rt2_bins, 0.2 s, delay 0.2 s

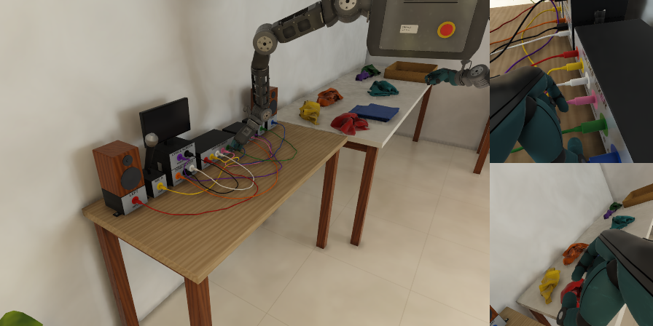R 345 -99 369, 8 89 -44, 99 -2 15, 9, tips 18 30 106, 18 64 108, 7 43 75, -10 40 66. L 38 707 47, 16 45 -88, 98 -15 11, 23, tips 16 -21 107, 17 -74 107, 6 -44 73, -10 -40 65. Base. Camera -1322 147 726, 83 31 -46, 34 -94 -1

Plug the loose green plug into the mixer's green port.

0 128 128 128 128 128 128 231 128 128 128 128 128 128 128 128 128 128 128 128 121 102 157 128 128 128 186 128 128 128 128 128 128 128 128 128 128 128 128 128 128 128
